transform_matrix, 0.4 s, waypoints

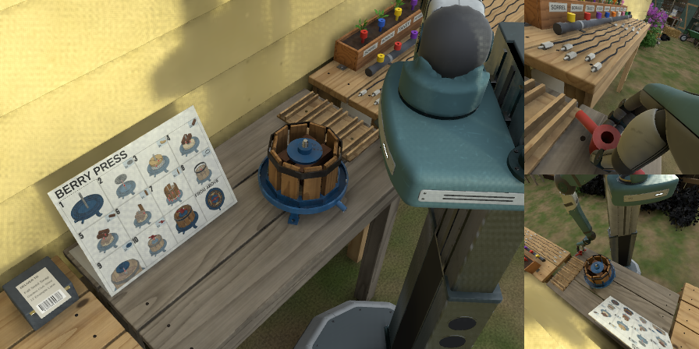R 6 -430 17, 32 -27 -91, -65 -76 0, 29, tips 15 23 124, 21 67 125, 4 67 125. Base. Camera 323 768 1153, 4 -68 -73, -100 -5 -1
matrix: 0.690 -0.650 0.318 0.006 -0.591 -0.760 -0.271 -0.430 0.418 -0.001 -0.908 0.017; gripper: 0.029; thumb: 0.015 0.023 0.124; index: 0.021 0.067 0.125; middle: 0.004 0.067 0.125
base: 0.000 0.000 0.000

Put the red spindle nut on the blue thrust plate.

matrix: 0.764 -0.535 0.361 0.072 -0.484 -0.845 -0.228 -0.389 0.427 -0.001 -0.904 0.125; gripper: 0.014; thumb: 0.018 0.050 0.117; index: 0.020 0.051 0.120; middle: 0.004 0.059 0.122
